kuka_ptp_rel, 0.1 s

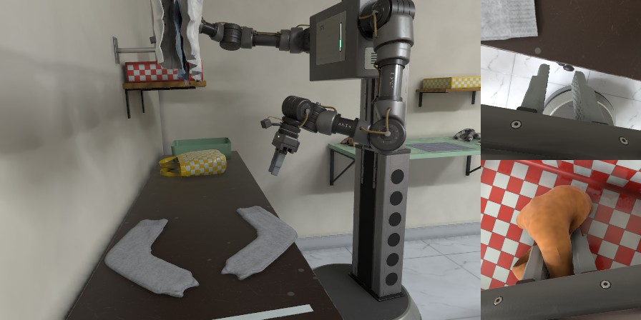R joints 94 26 -74 51 -75 -9 90, 768 -264 1222, 47 19 -86, 38 -92 0, 21. L joints 7 16 -36 117 60 -97 -28, 451 221 907, 37 -5 -93, -13 -99 0, 28. Torso joints 885. Base. Camera 819 1207 1162, -25 -95 -20, -96 26 -4

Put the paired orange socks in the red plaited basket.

R: PTP_REL {A1 0.00, A2 -0.08, A3 -0.09, A4 -0.38, A5 0.11, A6 0.12, A7 -0.28}
R: GRIP(19.9)
